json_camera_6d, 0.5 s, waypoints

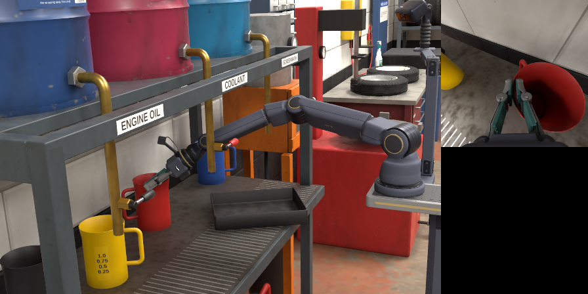R -224 121 1772, -81 59 8, -9 -26 96, 6. Camera 736, -4 -96 -27
{"arm": {"position": [-0.224, 0.121, 1.772], "rotation": [-0.585, -0.768, -0.261, -0.093, -0.256, 0.962], "gripper": 0.006}}

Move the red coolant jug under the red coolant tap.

{"arm": {"position": [-0.201, 0.091, 1.746], "rotation": [-0.575, -0.753, -0.319, -0.196, -0.251, 0.948], "gripper": 0.000}}
